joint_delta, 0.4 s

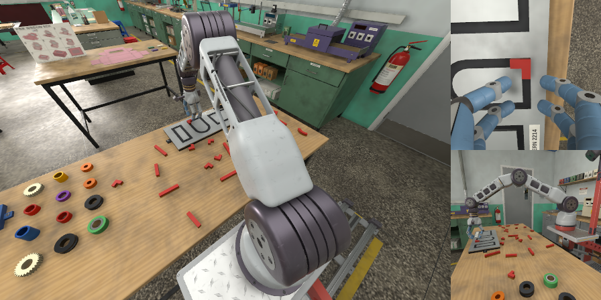R joints 13 58 64 1 57 -14, 980 -154 51, 1 2 -100, 100 2 1, 35, tips 18 -25 147, 18 26 147, -18 23 147, -18 -24 147. Torso joints 423. Base. Head -36 47. Camera 270 143 574, 55 -40 -74, -59 -81 0

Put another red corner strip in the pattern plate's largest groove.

R543434620501449321501t500500500i500500500m500501500r500499500 B500500500 E501500
